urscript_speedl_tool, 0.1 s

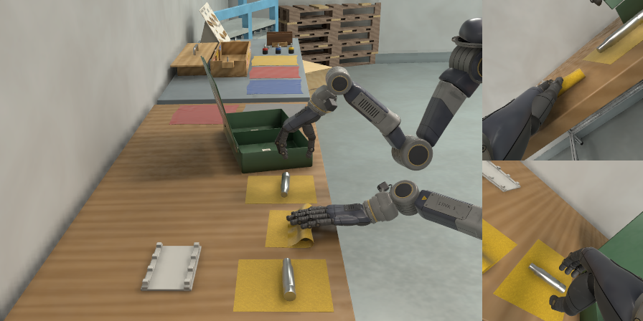R 137 590 1461, 1 100 0, -100 1 6, 50, tips 15 14 124, 21 79 126, 4 79 125, -12 80 122, -28 81 109. L 183 736 1230, -47 88 5, 88 47 -10, 30, tips 55 -104 75, 27 -143 97, 4 -154 102, -18 -145 98, -40 -124 84. Base. Camera 1542, -1 38 92, 100 4 0

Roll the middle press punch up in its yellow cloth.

speedl(in_tool([0.000, 0.000, 0.000, 0.00, 0.00, 0.00]), a=5) # right
rq_move(122) # right
set_thumb([0.000, 0.000, 0.000]) # right
set_index([0.000, 0.000, 0.000]) # right
set_middle([0.000, 0.000, 0.000]) # right
set_ring([0.000, 0.000, 0.000]) # right
set_little([0.000, 0.000, 0.000]) # right
speedl(in_tool([0.005, 0.022, -0.012, 0.00, 0.00, 0.00]), a=5) # left
rq_move(176) # left
set_thumb([0.000, 0.000, 0.000]) # left
set_index([0.000, 0.000, 0.000]) # left
set_middle([0.000, 0.000, 0.000]) # left
set_ring([0.000, 0.000, 0.000]) # left
set_little([-0.010, 0.000, -0.002]) # left
set_base([0.000, 0.000, 0.00])
